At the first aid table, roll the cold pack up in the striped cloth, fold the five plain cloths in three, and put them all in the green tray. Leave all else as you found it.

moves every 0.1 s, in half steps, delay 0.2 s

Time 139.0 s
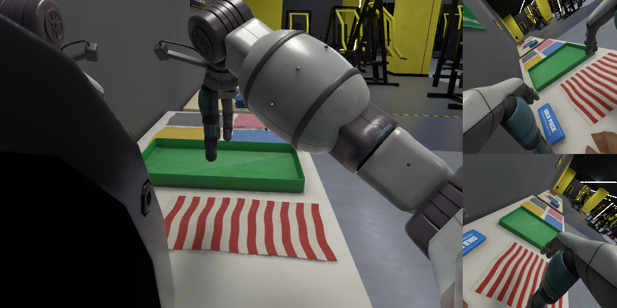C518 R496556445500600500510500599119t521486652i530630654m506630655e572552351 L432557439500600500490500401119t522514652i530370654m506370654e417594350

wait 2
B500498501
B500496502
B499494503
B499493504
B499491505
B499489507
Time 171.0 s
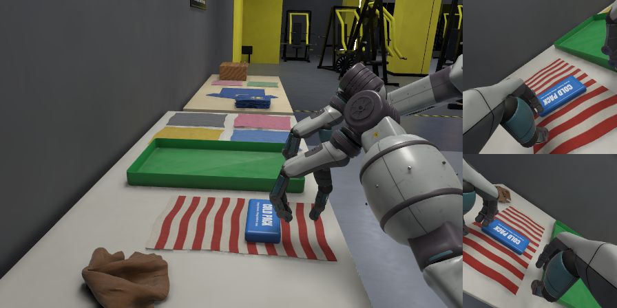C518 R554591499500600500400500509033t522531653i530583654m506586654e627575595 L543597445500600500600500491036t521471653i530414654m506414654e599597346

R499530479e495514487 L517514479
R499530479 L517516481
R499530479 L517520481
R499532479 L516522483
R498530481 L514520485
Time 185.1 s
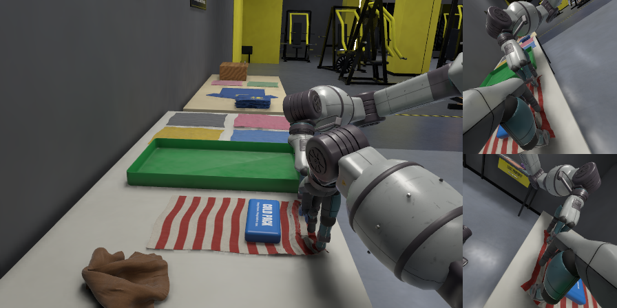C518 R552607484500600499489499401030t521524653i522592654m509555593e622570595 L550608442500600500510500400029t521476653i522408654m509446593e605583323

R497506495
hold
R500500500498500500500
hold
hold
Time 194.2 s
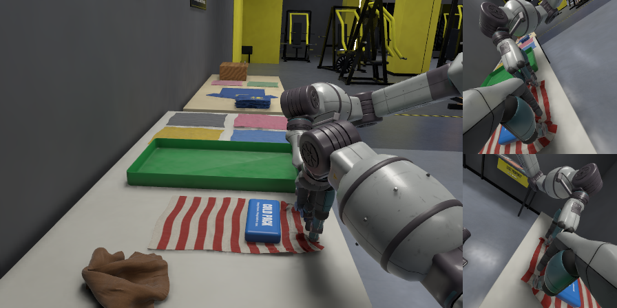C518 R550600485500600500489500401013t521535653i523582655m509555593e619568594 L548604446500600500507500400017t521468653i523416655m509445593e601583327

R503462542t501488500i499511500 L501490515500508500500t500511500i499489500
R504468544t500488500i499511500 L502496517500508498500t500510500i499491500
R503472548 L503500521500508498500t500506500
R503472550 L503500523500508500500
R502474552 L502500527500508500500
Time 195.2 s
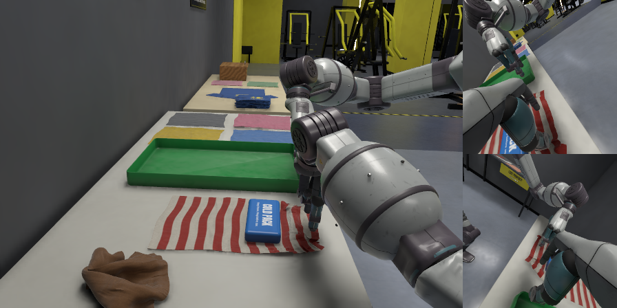C518 R552586509500600500489500401038t521518653i521598655m509555593e632556607 L549602457500600500494500400038t521482653i521402655m509445593e593584338

R499496541 L504500526500506500500
R500500529 L502502517
R501500515 L502502511
L501500504
R500500500
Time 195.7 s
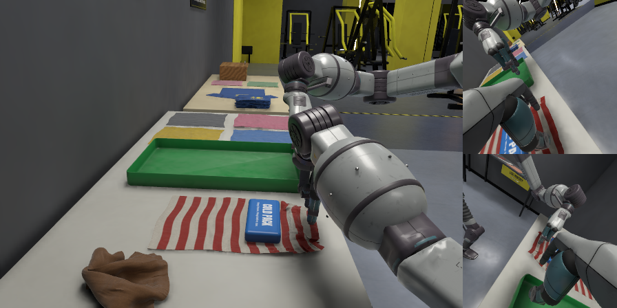C518 R552585519500600500489500401038t521518653i521598655m509555593e638551611 L550602463500600500491500400038t521482653i521402655m509445593e590585343

hold
hold
Lt500503500i500496500m499501503
Lt500512501i502486501m498496523
Lt500519501i505477500m497471549
Lt500527498i506475498m498441554
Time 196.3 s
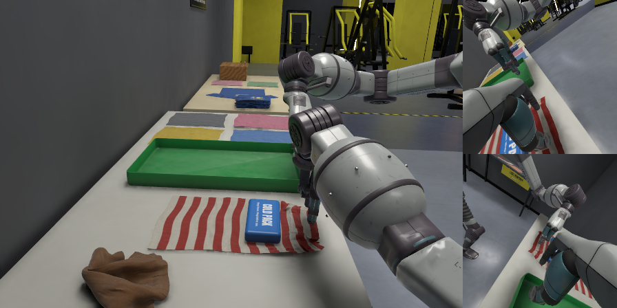C518 R552585519500600500489500401038t521518653i521598655m509555593e638551611 L551602463500600500491500400050t521489654i523392656m507445608e590585343

Lt500521498i504487499m499431535
Li504492499m500460512
Li503497499m500478500
Lm500491499
hold
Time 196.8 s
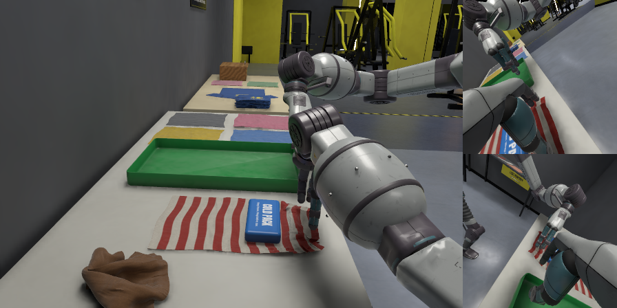C518 R552585519500600500489500401038t521518653i521598655m509555593e638551611 L551602463500600500491500400119t521514652i529372654m506377655e590585343

Rt500498500i500503500m500500502
Rt500490501i502512501m499502518
Rt500480501i505519501m497523546
Rt501478500i506526499m497552556
Rt500478497i506517498m498563539
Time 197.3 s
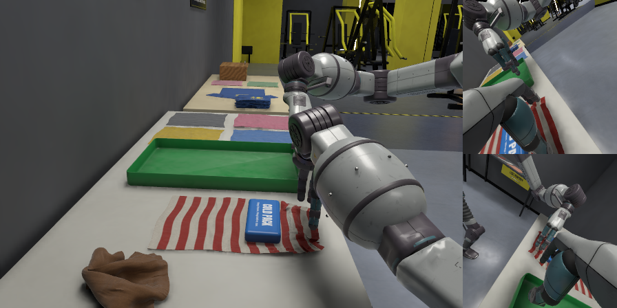C518 R552585519500600500489500401065t521504655i525613656m507565628e638551611 L551602463500600500491500400119t521514652i530376655m506370654e590585343

Ri504512498m500547515
Rm500525501
Rm500514500
hold
Rm500505500
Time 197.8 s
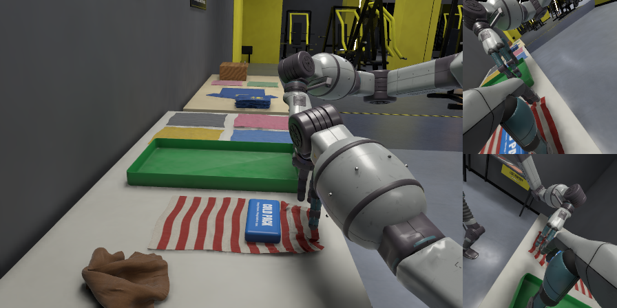C518 R552585519500600500489500401119t521487652i530629654m506627655e638551611 L551602463500600500491500400119t521514652i530376655m506370654e590585343

hold
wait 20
L500504500t500493501i500499499m500503500
L500506500t500490501i500501499m500507500
L498512498i500500499m500506500
L498514498m500506500
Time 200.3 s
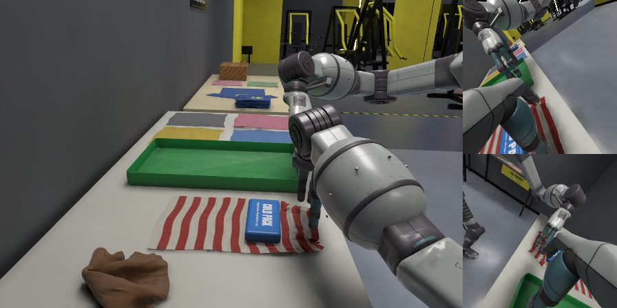C518 R552585519500600500489500401119t521486652i530629653m506630654e638551611 L551603463500600500491500400111t521507653i530379656m506373654e590586343

L498518500500502500500t500499500i500496498m500505500
L498518500i500495498
L498518500t500498501i500492498m500501501
L500516500t500493502i500495499m500501501
L500514500t500500501i500494498m500501500
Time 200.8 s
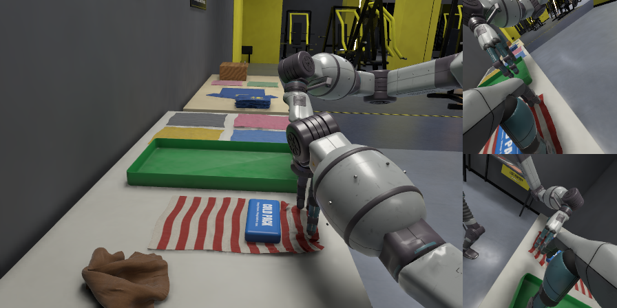C518 R552585519500600500489500401119t521486652i530629653m506630654e638551611 L550608463500600500490500400103t521503653i529378656m506380655e592587342

L500510500t500502500i500500499
hold
Lt500501499i500503499
Lt500501500i500499500m500501500
Lt500492501i500505501m500504500
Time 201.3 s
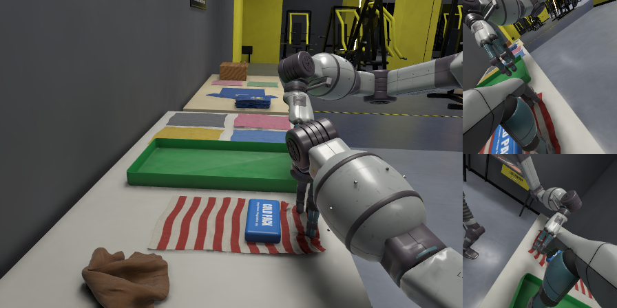C518 R552585519500600500489500401119t521486652i530629653m506630654e638551611 L550609463500600500490500400102t521503654i529379655m506381654e592588342

Lt501483502i500510502m500508500
L500502500t501483501i500511502
L500506500t500491500i500506501
L500508500t500500499i500501499m500502500
L500508500t500504499
L500508498t500505499m500501500
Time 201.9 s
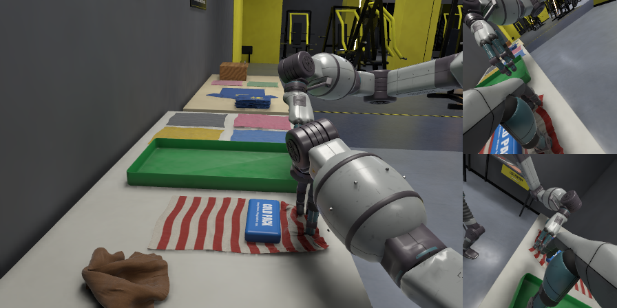C518 R552585519500600500489500401119t521486652i530629653m506630654e638551611 L550610463500600500490500401078t522487655i529388656m506389654e593588342

L500506498500500502500m500502500
L500506500
Lt500502500
hold
L498506500t500502499i501500499
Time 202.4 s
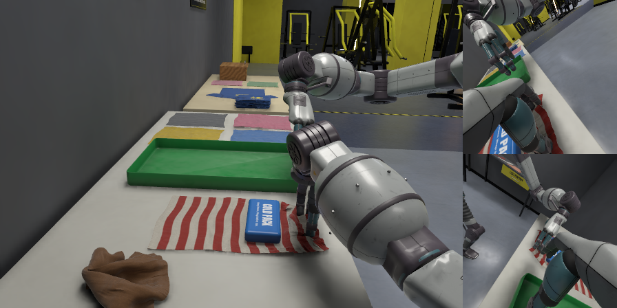C518 R552585519500600500489500401119t521486652i530629653m506630654e638551611 L550610463499600501490501401083t522493654i529387655m506391654e593588342

hold
Lt500498500i500502500m500502500
Lt500487500i500510501m500506500
L500506500t501475499i500517500m500510499
L500508500t502470497i500521500m500512499
Lt502474495i500521498m500513498
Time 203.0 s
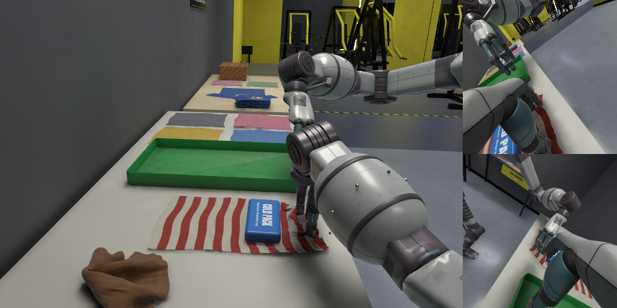C518 R552585519500600500489500401119t521486652i530629653m506630654e638551611 L550610463499600501490501401059t522477653i530397655m506399654e593588342

Lt501479495i500521497m500514498
L498508498498500500500t501485496i500518497m500514499
Lt500489497i500513497m500512499
Lt500497500i500506499m500508500
L500506500t499504503i500501501m500504501
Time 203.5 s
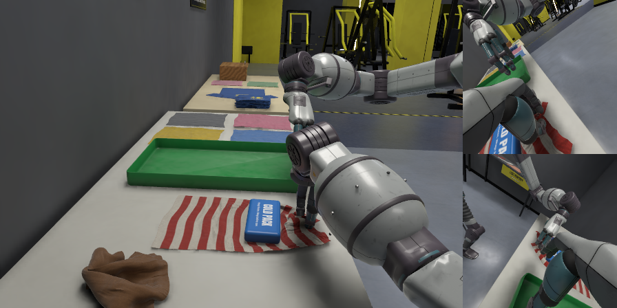C518 R552585519500600500489500401119t521486652i530629653m506630654e638551611 L550611463500600501490501400008t523449647i530422651m506420652e594589342

Lt499508504i500498502
L500506498t499508503i500497502
L500508498t499506502m500501501
Lt499506502i500496502
Lt499506502
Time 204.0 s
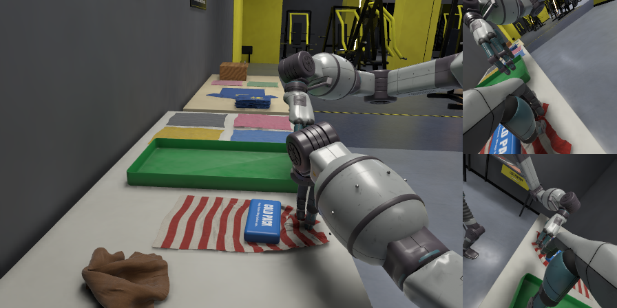C518 R552585519500600500489500401119t521486652i530629653m506630654e638551611 L550611463500600501490501400013t522456651i529423653m506423653e593589342

Lt500506502
Lm500501501
L500508500t500505502i500496501
hold
hold
Li500499501
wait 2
Lm500501500
hold
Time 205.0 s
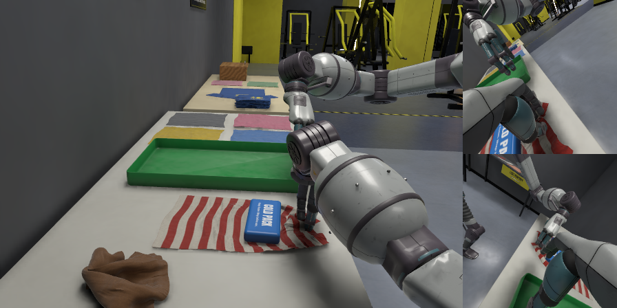C518 R552585519500600500489500401119t521486652i530629653m506630654e638551611 L550610463500600500490500401016t522459652i529421654m506424654e593588342

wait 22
Lt500497499i500503499m500503499
L498508498t501487496i500509497m500506498
Lt502478492i500515495m500509496
Lt503478492i500514496m500508497
hold
L500506500i500511497m500506498
L500508500t502482493i500511496m500507498
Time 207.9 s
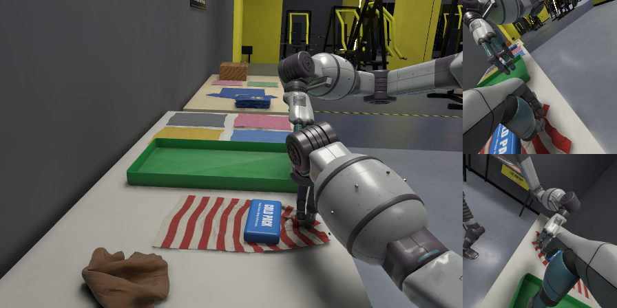C518 R552585519500600500489500401119t521486652i530629653m506630654e638551611 L550611463499600500490500400000t522449650i530429652m506430653e593589342

Li500512496m500508498
Lt502481493
Li499513496m501508497
Lt502480492
Li499514495m501509497
Lt502479492
hold
Lm501509496
Lt503478491i500515494
Lm500510496
Lm500510496
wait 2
L500502500
hold
L498498500
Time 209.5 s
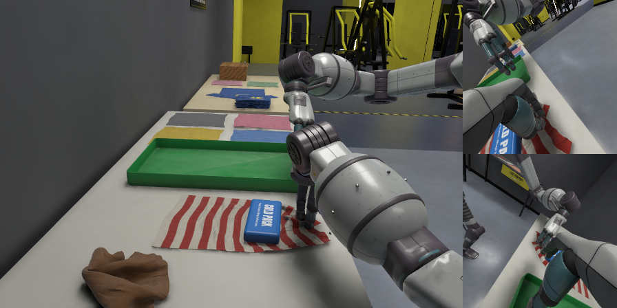C518 R552585519500600500489500401119t521486652i530629653m506630654e638551611 L550610463499600501490500401000t522449651i529429653m505431654e593589342

L496492499
L494486501
L492482500
L489482502
L489484502
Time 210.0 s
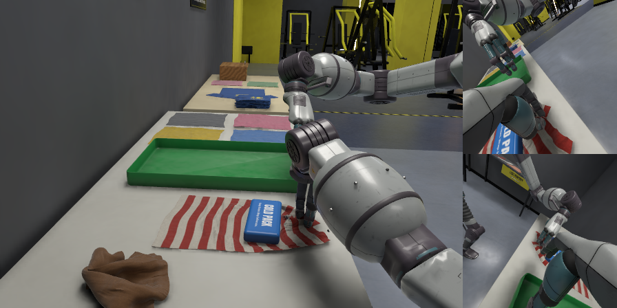C518 R552585519500600500489500401119t521486652i530629653m506630654e638551611 L549608463500600500490500401000t522449651i529429653m506431654e592587343

L494490501
hold
hold
hold
hold
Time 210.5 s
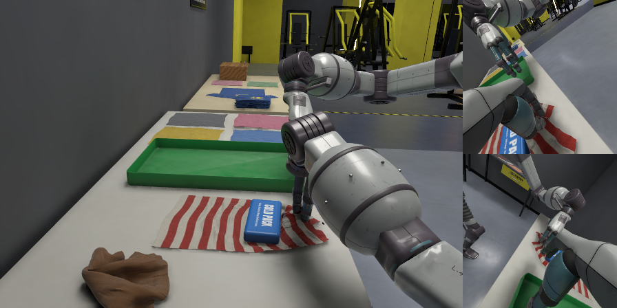C518 R552585519500600500489500401119t521486652i530629653m506630654e638551611 L547606463500600500490500401000t522449651i529429653m506431654e590586343

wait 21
R498500500500504500500 L496496501501500496500
R496498499500508500500 L494492501499500494500
R494498499500512500500 L489486502498500489500
R492496498500514500500 L489482502497500485500
R490496498500518502500 L485480503498500481500
R488496497500520502500 L483478502497500479500
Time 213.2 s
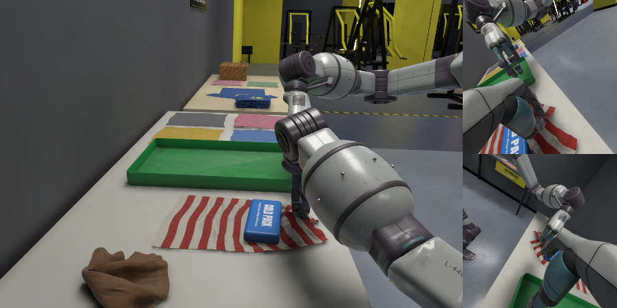C518 R551584518500600500481500402119t521486652i530629653m506630654e638551611 L546603463507600499490500400000t522449651i529429653m506431654e588585346

R490496498500522500500 L481480502497500477500
R490494498500522500500 L479482501497500477500
R488494497500522500500 L479484503497498477500
R488494497498522502500 L477484503497498479500
R490496498500522502500 L477486503497500479500
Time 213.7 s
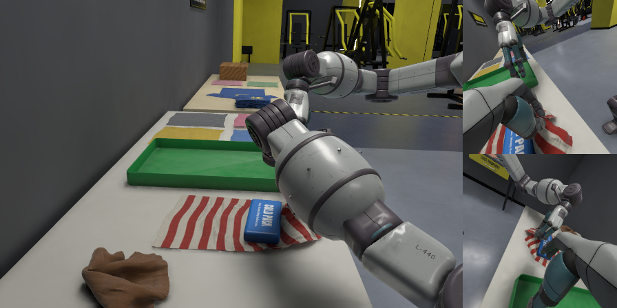C518 R547583518500600500461500408119t521486652i530630653m506630654e639550612 L541598464529596497491500400000t522449651i529429653m506431654e581582353

R490496498500522500500 L475486502497500479500
R488496497500520500500 L475490502497500477500
R489496495500520500500 L472490504497500477500
R489496495500522502500 L470490503497500479500
R490494498500522502500 L470492503499500479500
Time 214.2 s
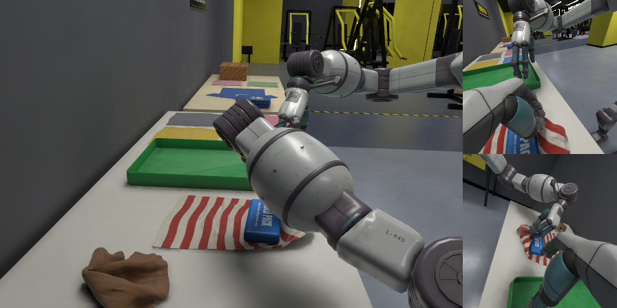C518 R545582517500600500446500416119t521486652i530630653m506630654e640550612 L536595464546589495491499400000t522450651i529429653m506431654e576579361

R490494500500522500500 L470494503499500479500
R488494497500522500500 L470498503497500479500
R489496495500522500500 L470502503497500479500
R488496497500522502500 L469506503497500479500
R490496498500520502500e496496499 L469510503497500479500
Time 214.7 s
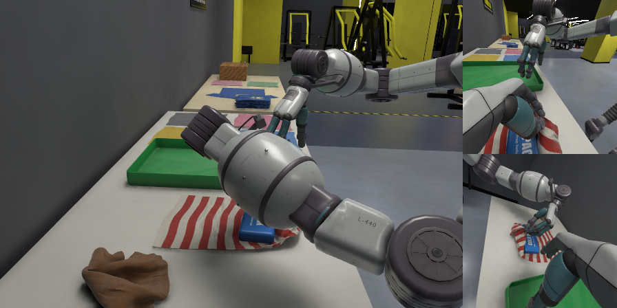C518 R542580516500600500429500430119t521486652i530630653m506630654e639550612 L529593465564577493490499400000t522449651i529429653m506431654e570576371

R490494498500520500500e494496499 L470512503497500479500
R488494497500522500500e491500496 L468516505497500477500e477474540
R488494497500522500500 L464520504499500479500e473464539
R490498498500520500500 L464524504498500483500e476468544
R490496498500516502500 L468524505497500485500e478470544
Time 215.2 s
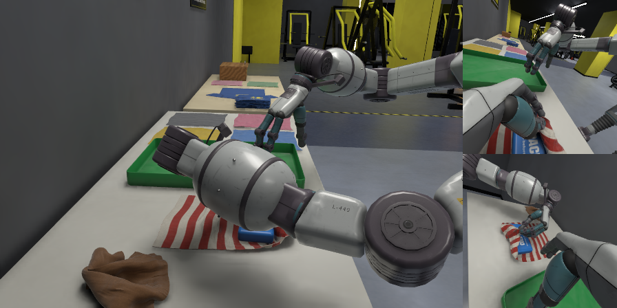C518 R539579516500600500417500444119t521486652i530630653m506630654e637550611 L522596466577563492490499400000t522449651i529429653m506431654e565571382

R495498497500512502500 L474522504498500489500e481472539
R496498499500510500500 L481516502499500494500e483478529
L487506501e492486517
Le497496505
hold
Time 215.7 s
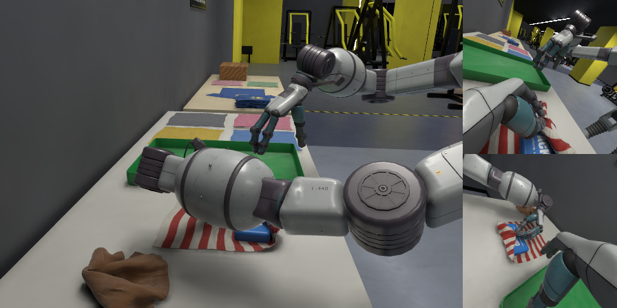C518 R538579515500600500412500453119t521486652i530630653m506630654e636551610 L516601467583556491490499400000t523450651i529430653m506432654e561565390

hold
R500500500
L500500500
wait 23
L504492499500500502500
L513484499499500504500
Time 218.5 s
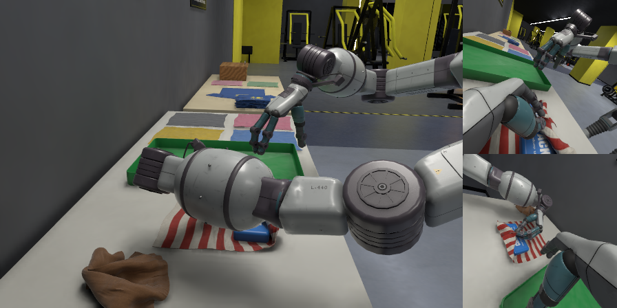C518 R538579515500600500412500453119t521486652i530630653m506630654e636551610 L516601467582556491490498400000t523450651i529430653m506432654e561565390

L521474497501500506500
L531468497502502509500
L540468495502502511500
L546472496502500511500
L551484493502500511500e521516437
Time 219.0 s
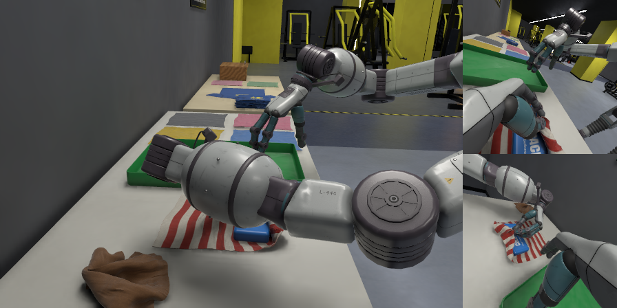C518 R538579515500600500412500453119t521486652i530630653m506630654e636551610 L523594466577563490489498401000t523450651i529430653m506432654e564567380

L555494492502500511500e522516439
L559502493502498511500e527520443
L559504495502498511500e528522449
L557510495502500509500e527522453
L553512494502500511500
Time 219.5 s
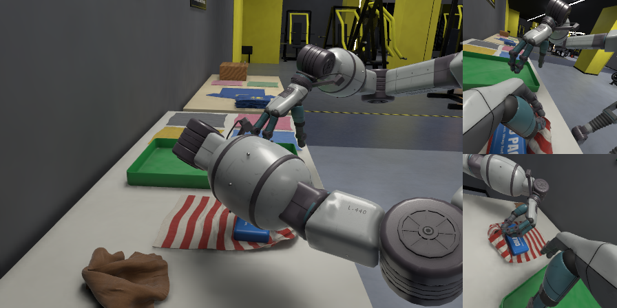C518 R538579515500600500412500453119t521486652i530630653m506630654e636551610 L537593464570571491490498401000t523450651i529430653m506432654e570572365

L546512494503500515500
L544516496504500519500m501509496
L540522495503500521500
L538524496503500521500
L530522497503500523500
